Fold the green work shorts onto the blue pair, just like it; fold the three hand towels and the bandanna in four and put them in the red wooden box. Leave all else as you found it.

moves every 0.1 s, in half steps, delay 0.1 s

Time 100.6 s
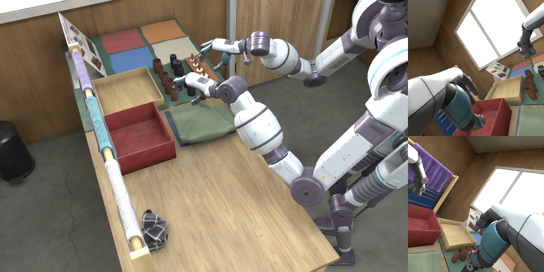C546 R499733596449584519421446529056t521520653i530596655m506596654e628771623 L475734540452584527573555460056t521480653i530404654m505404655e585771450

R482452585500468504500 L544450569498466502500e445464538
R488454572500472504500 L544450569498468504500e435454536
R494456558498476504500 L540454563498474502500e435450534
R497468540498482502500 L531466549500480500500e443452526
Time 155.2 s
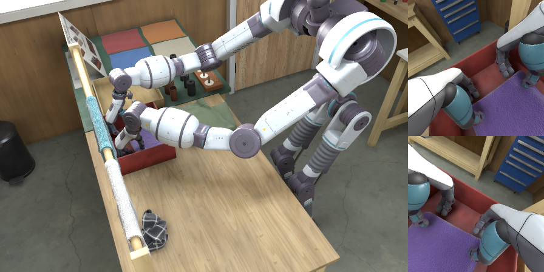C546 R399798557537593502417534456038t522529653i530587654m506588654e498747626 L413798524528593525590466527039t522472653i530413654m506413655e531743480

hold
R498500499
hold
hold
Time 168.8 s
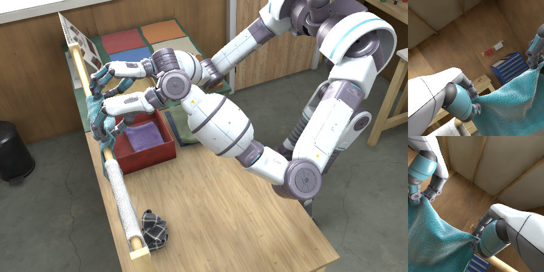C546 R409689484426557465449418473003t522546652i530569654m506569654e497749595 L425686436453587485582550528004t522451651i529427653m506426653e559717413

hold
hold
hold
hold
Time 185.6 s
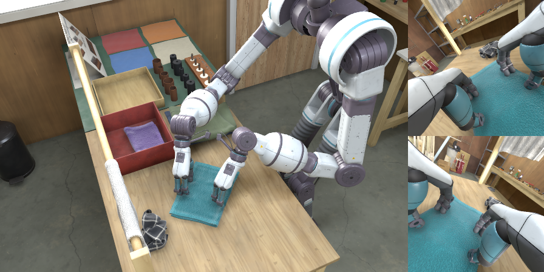C546 R473803477509599494471497404046t521525653i530591654m506591654e518768609 L507802465490599502543503590046t521475653i530409655m506409654e632788481

L500506500
hold
Rt500499501
R500508500i500501501 Lt500500501
Lm500499501
L498506499
Lt500501500
hold
Rt501501500i500498500 Lt500498500i499501500m500500501
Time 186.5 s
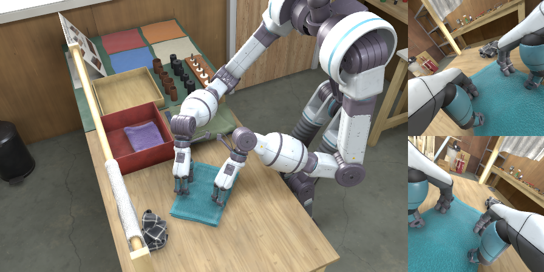C546 R474803477509599495471498404046t521525654i530591655m506591654e517768608 L507802465490599502543503590046t521475654i530409655m506409654e632788481

Rt500505500i500494500m500496501 Lt500495500i500505500m500504500
R500508500i500493499m500495500 Lt500494500i500506500m500505500
Rt500506500i500493500m500495500 Lt500494500i500506500m500506500
Rt500506500i500494500m500494500 Lt500494500i500506500m500505500
R498506499t500506500i500494500 Lt500494500i500506500m500505500
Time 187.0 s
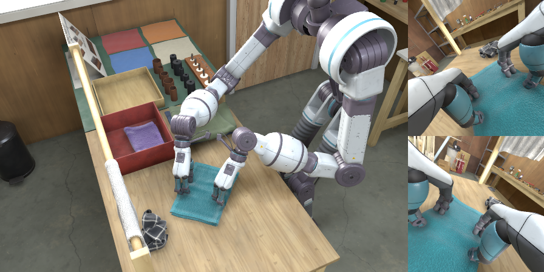C546 R474803477509599495471498404035t521529654i530583655m506585655e517768608 L507802465490599502543503590034t522470654i530416655m506415655e632788481

Rt500506500i500493500m500495500 Lt500494500i500506500m500505500
R498508499t500507500i500493500m500495500 Lt500494499i500507499m500505500
R500508500t500507499i500493499m500495500 L500506500t500493499i500507499m500505500
Rt500507499i500492499m500495500 Li500506499m500505500
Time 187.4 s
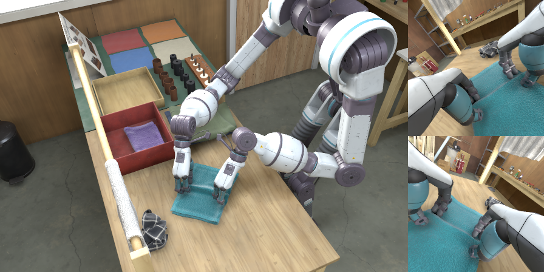C546 R474803477509599495471498404021t521535654i530575655m506579655e517768608 L507802465490599502543503590021t522464653i530424654m506421654e632788481

Rt500507499m500495500 Lt500495500i500505500m500505500
Ri500495500m500495500 Lt499495500i500504500m500505500
Rt500505500i500494500m500495500 Lt499495500i500505500m500505500
Rt500505500i500494500m500495500 Lt499493499i500506500m500505500
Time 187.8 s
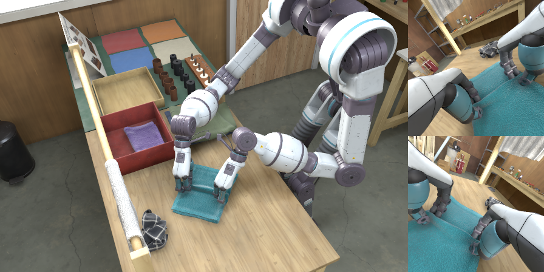C546 R474803477509599494471497404012t521540653i530570655m506574654e518768608 L507802465490599502543503590014t522461654i530427655m506426654e632788481

Rt500506500i500493499m500495500 Lt500493499i500506500m500505500
Rt500503500i500493499m500495500 Lt500498499i500507499m500505500
R499510502t500502499m500494500 Li500508499m500505500
Ri500497499m500494500 Li500504499m500506500
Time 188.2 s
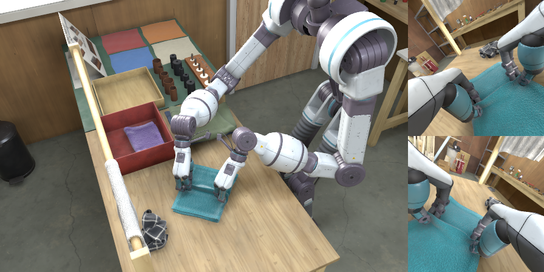C546 R474803477509599494471497404006t521540654i530565656m506568655e518768608 L507802464490599501543503590007t522460654i530433656m506431655e632788481

R499508502m500494499 Lt500496499i500504498m500501499
Rt501512497i499492497m500498498 Lt500486496i499510496m500503498
Rt502521494i499486495m500496497 Lt502476493i499516494m500506497
Rt503530490i499480492m501493496 Lt502472490i499520492m500508496
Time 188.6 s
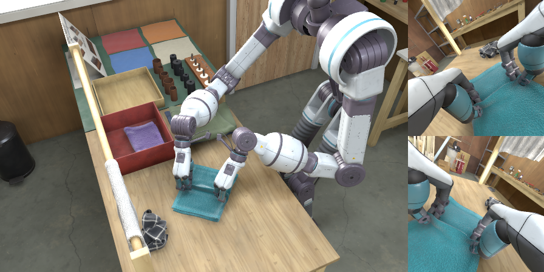C546 R474803477509599494471497404003t521542654i530564655m506565654e518768608 L507802465490599501543503590004t522458653i530434655m506433654e632788481

R497508501t503529489i499480491m501492496
Rt502529489 Lt502473490m501507497
L498506499
R497508501i501479492 Li493517493
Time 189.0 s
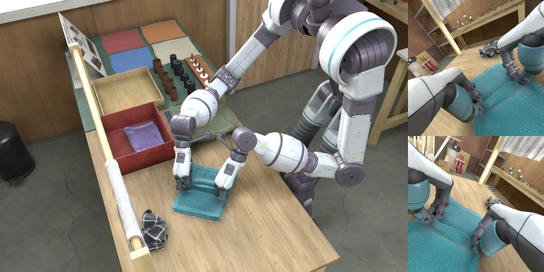C546 R474803477509599494470497404001t519543653i526564655m506564654e518768608 L507802465490599502542503590001t524457653i536436655m506435653e632788481

L498508499m500507497
hold
Lt502472490i495519492
hold
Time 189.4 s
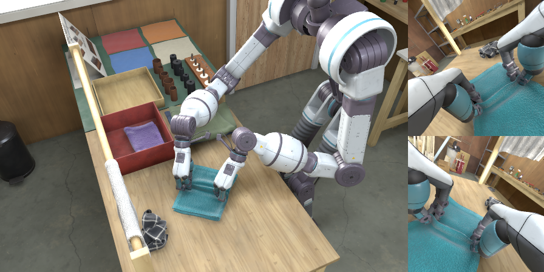C546 R474803477509599494470497405001t521543654i529563655m506564654e518768608 L506802465490599502543503590001t522457653i532436655m506435653e632788481

R499510502
Li502520491m501507497
R499508502
hold
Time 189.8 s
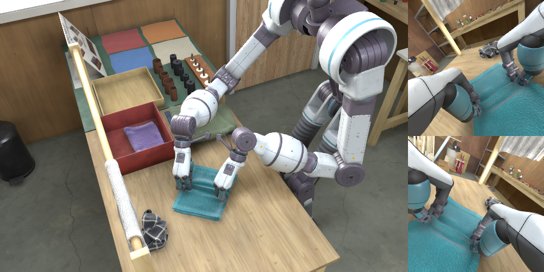C546 R474803477509599494470497405001t521543654i530563655m506564654e518768608 L507802465490599502542503590001t522457654i532436655m507435653e632788481

L500506500i496520492
Li495519492
Li494518492
Lt502470489
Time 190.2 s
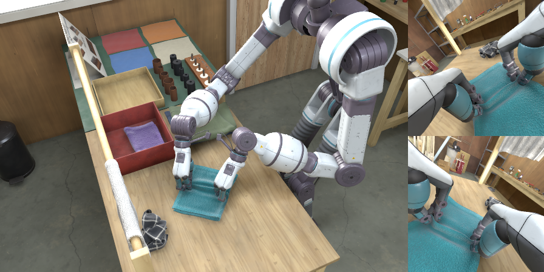C546 R474803477509599494470497405001t521543654i530563655m506564654e518768608 L507802465490599502542503591000t523458654i536441654m507436653e632788481

L500508500i492512494m500507497
hold
Li494516493
Lm500508497
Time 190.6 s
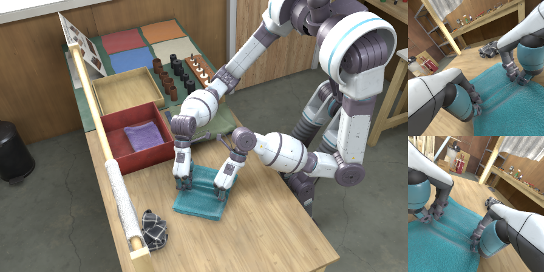C546 R474803477509599494470497405001t521543654i530563655m506564654e518768608 L506802465490599502542503590000t520456653i532437655m506435654e632789481

hold
Li496518492
hold
Lt504470489
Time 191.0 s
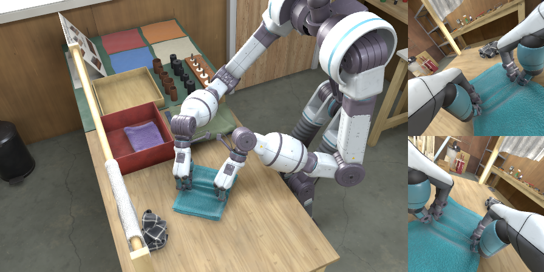C546 R474803477509599494470497405001t521543654i530563655m506564654e518768608 L506802465489599502543503590000t519457654i529437655m506436654e632789481

hold
R497504501 L504502497
R499486502498498499500 L503486499500502500500
R498464504496498500500 L501464498496504503500
R498436504492498503500 L501438498493504505500
